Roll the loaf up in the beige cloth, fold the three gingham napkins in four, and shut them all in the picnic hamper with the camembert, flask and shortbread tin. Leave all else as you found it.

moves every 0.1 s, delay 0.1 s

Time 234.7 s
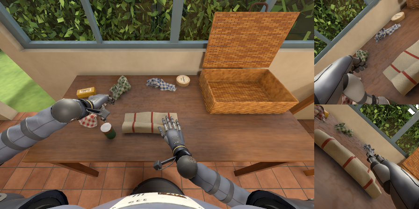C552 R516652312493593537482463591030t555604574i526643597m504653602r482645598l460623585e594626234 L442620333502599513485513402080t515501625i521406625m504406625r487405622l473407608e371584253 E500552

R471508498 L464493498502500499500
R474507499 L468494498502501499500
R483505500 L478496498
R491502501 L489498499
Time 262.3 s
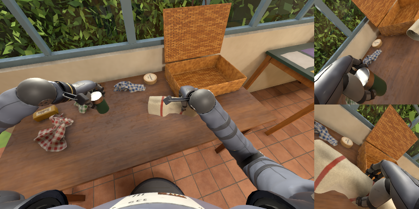C552 R532613342500598517500483598053t516508624i521576626m504575626r487572621l472570609e587618275 L437601334504599514475514404048t515486624i521423625m504423626r487430622l473428609e367572253 E500552

B500500494
B500500492
B500500490
B500500489
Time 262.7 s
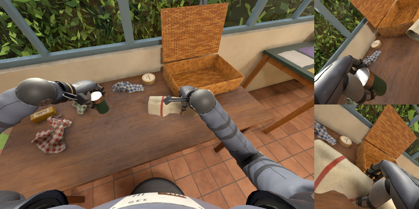C552 R532613342500598517500483598053t516508624i521576626m504575626r487572621l472570609e587618275 L437601334504599514475514404048t515486624i521423625m504423626r487430622l473428609e367572253 E500552

B500500488
B500500487
B500500486
Lt502482498m501508498 B500500485
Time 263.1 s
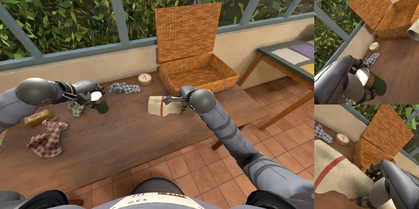C552 R532613342500598517500483598053t516508624i521576626m504575626r487572621l472570609e587618275 L437601334504599514475514404048t515486624i521423625m504423626r487430622l473428609e367572253 E500552

B500500484
B500500483
B500500483
B500500483
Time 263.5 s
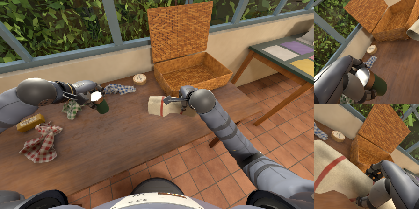C552 R532613342500598517500483598053t516508624i521576626m504575626r487572621l472570609e587618275 L437601334504599514475514404048t516486625i521424625m504424625r487430622l473428609e367572253 E500552

B500500482
B500500482
B500500482
B500500483
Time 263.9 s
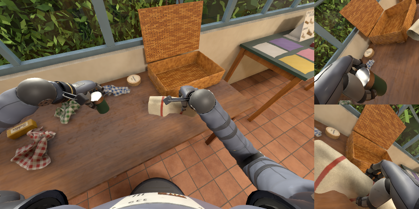C552 R532613342500598517500483598053t516508624i521576626m504575626r487572621l472570609e587618275 L437601334504599514475514404048t516486625i521424625m504424625r487430622l473428609e367572253 E500552

B500500483
Lt500481497 B500500483
B500500484
B500500485
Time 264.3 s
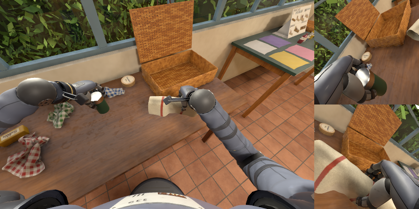C552 R532613342500598517500483598053t516508624i521576626m504575626r487572621l472570609e587618275 L437601334504599514475514404048t516486625i521424625m504424625r487430622l473428609e367572253 E500552

B500500486
B500500487
B500500488
B500500489
